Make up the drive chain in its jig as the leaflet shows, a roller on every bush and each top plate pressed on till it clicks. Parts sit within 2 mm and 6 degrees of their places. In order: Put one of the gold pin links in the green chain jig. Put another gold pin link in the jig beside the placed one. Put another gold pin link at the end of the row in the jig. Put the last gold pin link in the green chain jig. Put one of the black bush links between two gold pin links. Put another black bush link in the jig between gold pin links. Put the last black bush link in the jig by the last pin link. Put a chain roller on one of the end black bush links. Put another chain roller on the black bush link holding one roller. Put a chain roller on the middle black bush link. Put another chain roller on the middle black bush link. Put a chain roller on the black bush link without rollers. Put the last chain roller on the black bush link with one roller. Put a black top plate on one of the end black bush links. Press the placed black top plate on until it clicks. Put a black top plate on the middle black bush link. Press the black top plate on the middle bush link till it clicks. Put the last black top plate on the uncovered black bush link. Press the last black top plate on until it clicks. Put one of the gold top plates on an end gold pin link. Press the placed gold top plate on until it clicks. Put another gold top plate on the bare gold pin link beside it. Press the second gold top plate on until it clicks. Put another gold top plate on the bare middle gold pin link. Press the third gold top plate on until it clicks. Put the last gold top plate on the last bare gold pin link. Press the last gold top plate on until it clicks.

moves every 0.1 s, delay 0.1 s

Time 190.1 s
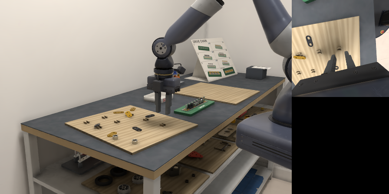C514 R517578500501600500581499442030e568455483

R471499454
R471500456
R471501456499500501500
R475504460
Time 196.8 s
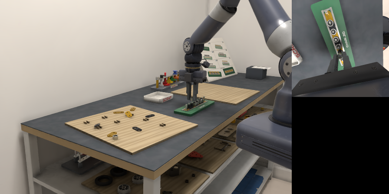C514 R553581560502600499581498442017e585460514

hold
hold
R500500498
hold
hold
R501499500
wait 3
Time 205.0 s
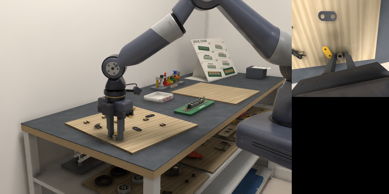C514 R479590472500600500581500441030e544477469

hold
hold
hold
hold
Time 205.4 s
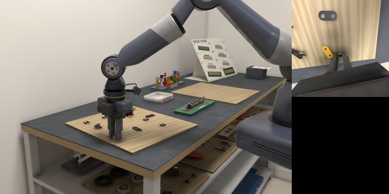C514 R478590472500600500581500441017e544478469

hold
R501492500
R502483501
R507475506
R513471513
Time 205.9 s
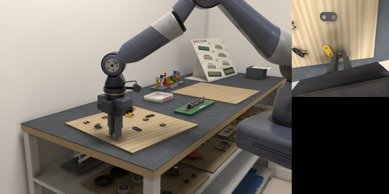C514 R479585473500600500581500441017e546474470

R523476524
R532485535
R537493540
R538497540
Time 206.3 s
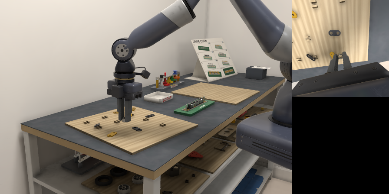C514 R487577483500600500581500441017e553466475

R539499540
R539499541
R538500540500500499500
R538500540
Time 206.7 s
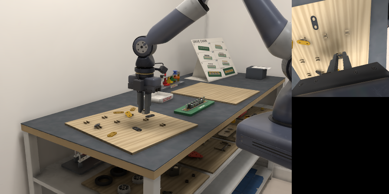C514 R503576501500600500581500442017e562460483

R538499540
R539499541
R539499541
R539499541
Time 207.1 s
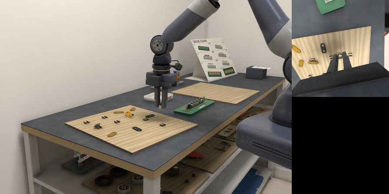C514 R519576519500600499581499441017e570457492

R538499541500500499500
R539499541
R538500540
R537501538501500499500
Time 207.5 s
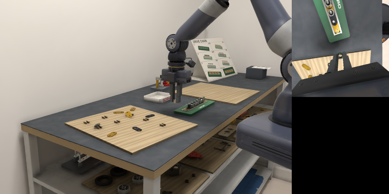C514 R535576538501600499581498442017e578456501

R532504533
R525506526
R516508516
R507508507
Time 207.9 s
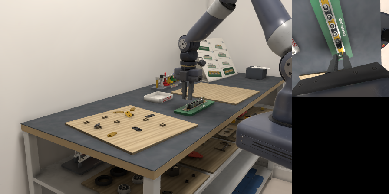C514 R548578553502600499581498442017e583457510

R502505501
hold
hold
hold
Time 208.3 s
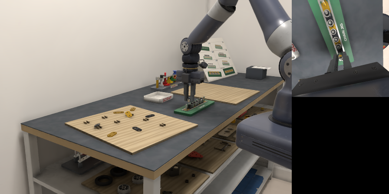C514 R549581554502600499581498442017e583459511

R501500500
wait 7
R500500499
R500503498500500501500
R501505498500500502500
R501505499
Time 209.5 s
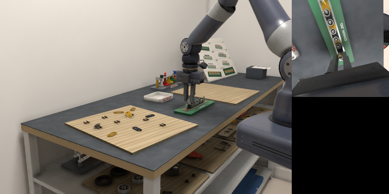C514 R549581554501600499581499442017e583459512

R500504500
R501505500
R501505500
R501505499
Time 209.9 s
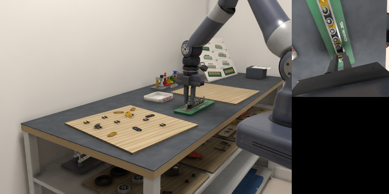C514 R549584554500600499581500442017e582460513

R501505499
R501505500
R501505500
hold
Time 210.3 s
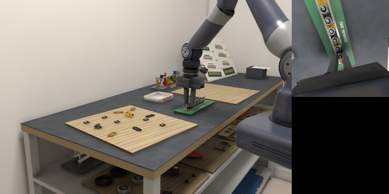C514 R549587554500600499581500442017e581461514

hold
hold
R500499499500500500510
R500499499500500500507
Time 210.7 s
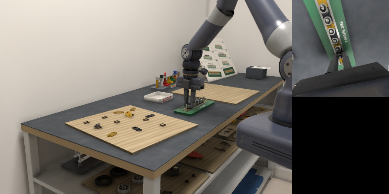C514 R549587554500600499581500442017e581462514

hold
hold
R501497500
R501491500
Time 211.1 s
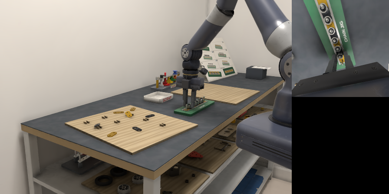C514 R549587554500600499581499442024e581461514

R499484499
R493480496
R484481491500502500508
R469487484500504500500
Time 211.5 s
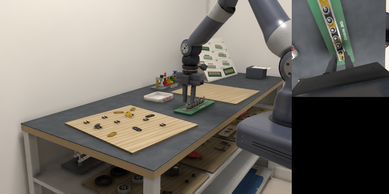C514 R547580553500600499581500441024e582458510

R457492478500506500500
R452497476500508500500
R452499476500508501500
R453501476500508501500
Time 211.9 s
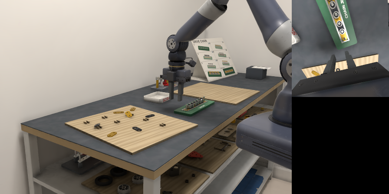C514 R528577543501600500575499433032e573460504

R456503477500508501500
R462507480500506501500
R471510485500504500500
R484511492
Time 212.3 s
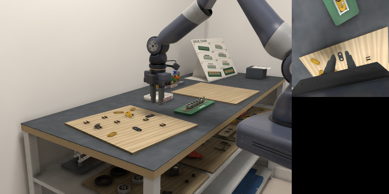C514 R512579534500600500568500427032e565464501

R495509497
R500504499
R501500500500500501500
R501499500
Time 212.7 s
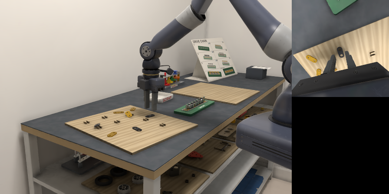C514 R507583532500600500567500425032e561467500

hold
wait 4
R501504499
R501510499
R501514499500499500500
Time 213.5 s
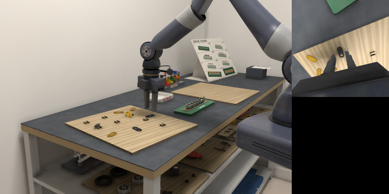C514 R507584532500600500567500425032e561468500

R500514499
R500510499
R501506499
R501503500
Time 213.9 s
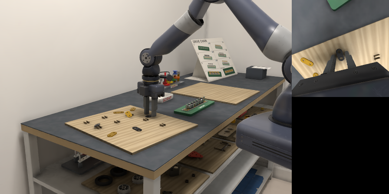C514 R507590531500600500567500426032e558471502

R501500500
hold
R501500500500500500468
hold
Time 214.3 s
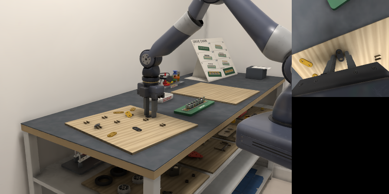C514 R507590531500600500567500426032e558471502

hold
hold
hold
hold
R501492500
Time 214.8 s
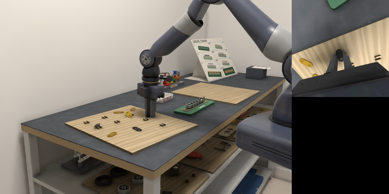C514 R507590531500600500567500426019e558471502

R502483501
R508473505
R517468510500499500500
R529474520500497500500
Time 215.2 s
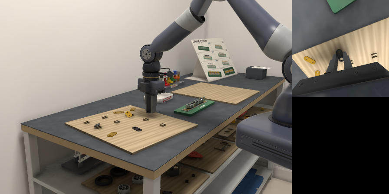C514 R508584532500600500567500426019e561468501

R540485528500496500500
R546493533500495500500
R547497533500495500500
R547499533500495499500
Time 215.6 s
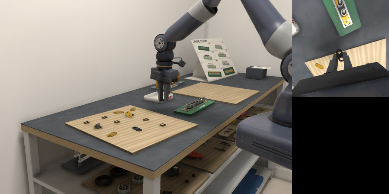C514 R523576544500600500571500430019e572461505

R547499533500495499500
R546500532500495499500
R547500533500495500500
R546500533500495500500
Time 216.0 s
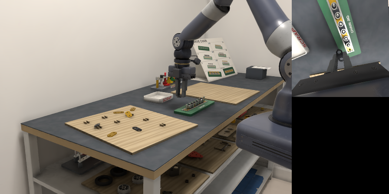C514 R543576559500600499577499436019e582460512

R544501532501495499500
R539504527501496499500
R531507521
R519510513
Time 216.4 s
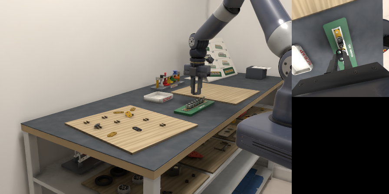C514 R562578574500600499581499442019e592462521

R508510505
R502506500
R501501499500499500500
hold
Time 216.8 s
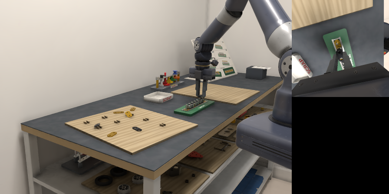C514 R566581577500600500581499442019e592464523

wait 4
R500499499
hold
R500500499
hold
hold
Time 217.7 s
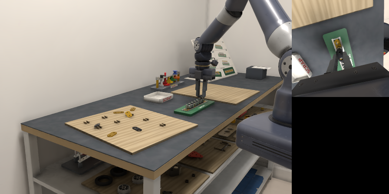C514 R565581577500600499582499442019e592464523

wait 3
R501501500
R501503501500501500500
R501505500
R500505499
